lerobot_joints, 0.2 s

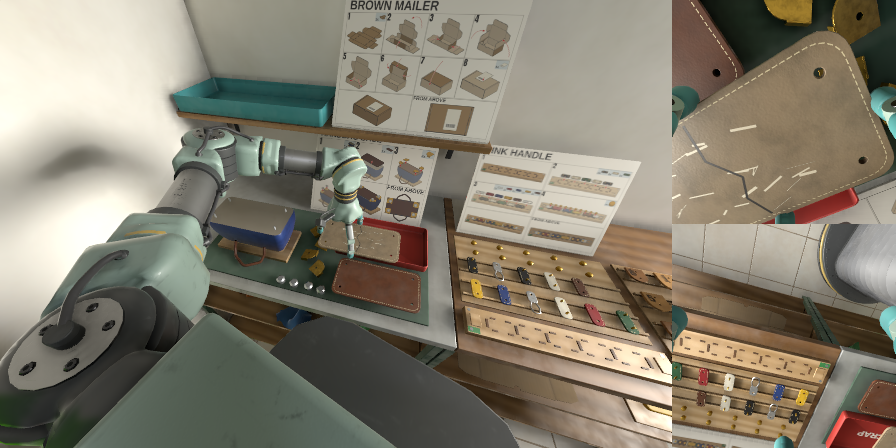R joints 112 72 -82 127 -120 139 96, 330 -348 1117, 0 0 -100, 0 100 0, 142, tips 0 -82 147, 71 41 147, -71 41 147. L joints 87 46 -100 101 -122 95 132, 497 249 888, -1 0 -100, -26 97 1, 134, tips 0 74 148, 65 -37 147, -66 -37 147. Torso joints 376. Base. Camera 96 40 1411, 59 35 -72, 50 -86 0
{"right_j1.pos": 111.7, "right_j2.pos": 72.5, "right_j3.pos": -81.6, "right_j4.pos": 127.1, "right_j5.pos": -120.0, "right_j6.pos": 139.2, "right_j7.pos": 95.6, "right_grip.pos": 100, "right_thumb_x.pos": 0.0, "right_thumb_y.pos": -81.8, "right_thumb_z.pos": 146.7, "right_index_x.pos": 70.7, "right_index_y.pos": 40.8, "right_index_z.pos": 146.7, "right_middle_x.pos": -70.7, "right_middle_y.pos": 40.8, "right_middle_z.pos": 146.7, "left_j1.pos": 87.5, "left_j2.pos": 45.6, "left_j3.pos": -99.9, "left_j4.pos": 100.9, "left_j5.pos": -122.4, "left_j6.pos": 94.7, "left_j7.pos": 132.2, "left_grip.pos": 94, "left_thumb_x.pos": 0.0, "left_thumb_y.pos": 74.3, "left_thumb_z.pos": 147.5, "left_index_x.pos": 64.7, "left_index_y.pos": -36.5, "left_index_z.pos": 147.4, "left_middle_x.pos": -66.1, "left_middle_y.pos": -36.9, "left_middle_z.pos": 147.2, "t1.pos": 375.6, "forward.pos": 0.0, "left.pos": 0.0, "turn_left.pos": 0.0}

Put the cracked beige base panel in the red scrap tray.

{"right_j1.pos": 111.6, "right_j2.pos": 72.5, "right_j3.pos": -81.6, "right_j4.pos": 127.1, "right_j5.pos": -120.0, "right_j6.pos": 139.2, "right_j7.pos": 95.6, "right_grip.pos": 100, "right_thumb_x.pos": 0.0, "right_thumb_y.pos": -81.8, "right_thumb_z.pos": 146.7, "right_index_x.pos": 70.7, "right_index_y.pos": 40.8, "right_index_z.pos": 146.8, "right_middle_x.pos": -70.7, "right_middle_y.pos": 40.8, "right_middle_z.pos": 146.8, "left_j1.pos": 86.7, "left_j2.pos": 45.2, "left_j3.pos": -99.7, "left_j4.pos": 100.5, "left_j5.pos": -122.8, "left_j6.pos": 93.8, "left_j7.pos": 132.7, "left_grip.pos": 84, "left_thumb_x.pos": 0.0, "left_thumb_y.pos": 63.6, "left_thumb_z.pos": 149.6, "left_index_x.pos": 48.7, "left_index_y.pos": -28.6, "left_index_z.pos": 150.4, "left_middle_x.pos": -50.9, "left_middle_y.pos": -29.1, "left_middle_z.pos": 150.9, "t1.pos": 375.7, "forward.pos": 0.0, "left.pos": -0.1, "turn_left.pos": 0.0}
